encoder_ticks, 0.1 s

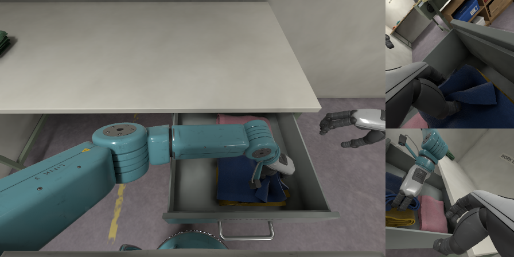R joints 42 97 -56 107 148 -39 -86, 418 -383 840, 13 20 -97, 52 82 24, 50, tips 15 15 125, 21 79 125, 4 80 125. L joints 66 -16 -91 68 59 -52 -7, 355 -234 708, 0 6 -100, 2 100 6, 15, tips 16 -32 125, 21 -62 126, 4 -62 125. Torso joints 216. Base. Head 0 57. Camera 177 0 1255, 54 0 -84, 0 -100 0
2521,3149,1411,3266,3733,1603,1073,50,15,15,125,21,79,125,4,80,125,2804,1870,1012,2819,2717,1458,1965,15,16,-32,125,21,-62,126,4,-62,125,216,0,0,2048,2048,2699

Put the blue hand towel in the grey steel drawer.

2521,3149,1411,3266,3733,1603,1073,50,15,14,125,21,79,125,4,80,125,2795,1884,1017,2834,2711,1483,1961,22,14,-28,125,20,-65,125,4,-65,125,216,0,0,2048,2048,2699
